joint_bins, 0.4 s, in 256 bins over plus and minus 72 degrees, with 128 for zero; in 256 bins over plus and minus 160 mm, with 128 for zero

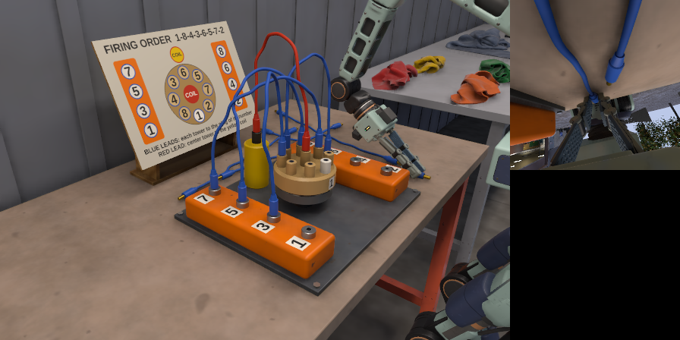R joints -3 57 -4 102 3 74 -3, 291 -4 823, -79 0 -62, 0 -100 0, 16. Torso joints 364. Base. Camera -32 1007 1311, 58 -68 -45, -76 -65 0

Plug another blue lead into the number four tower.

125 109 128 141 133 127 134 0 128 128 128 128
